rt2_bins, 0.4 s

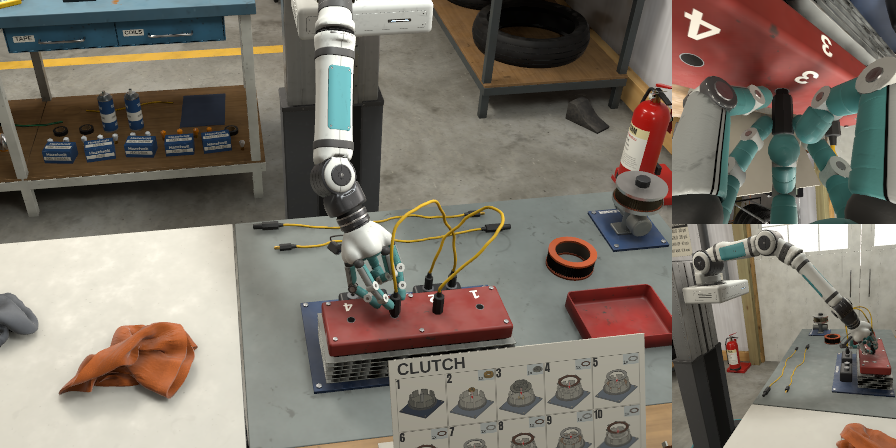R 829 -7 157, 49 38 -79, 14 86 49, 29, tips 0 -31 147, 26 -8 108, 9 14 152, 12 -17 93, -18 -4 152. Base. Camera 1893 -260 1164, -79 11 -61, 14 99 0

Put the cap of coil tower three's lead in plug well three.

0 129 128 127 128 128 128 194 128 128 128 128 128 128 138 139 131 128 128 128 113 119 130 128 128 128
